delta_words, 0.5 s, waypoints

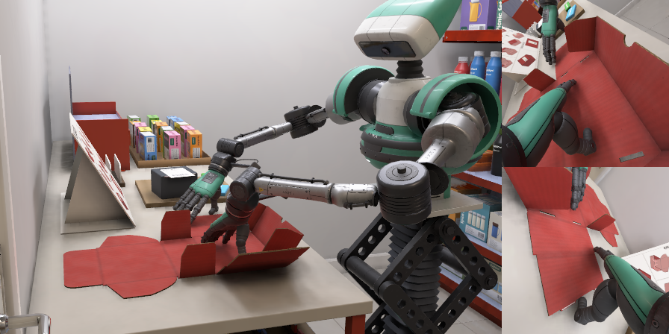R -126 502 1573, -16 98 8, -49 -1 -87, 96, tips 15 16 107, 27 143 97, 5 153 101, -18 145 98, -38 124 84. L -28 504 1263, 3 99 -11, 41 -11 -91, 96, tips 15 -19 106, 25 -144 96, -3 -159 94, -18 -147 95, -38 -124 85. Base. Camera 1379, 0 22 98, 100 -1 0

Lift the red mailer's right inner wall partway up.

R right 1 down 3 near 9 tipaway 0t501499501l500501499 L right 2 down 17 near 5 tipnear 1 tipright 2 close 1t501503501i502502503m498503504r500501501l500500500 B500500500
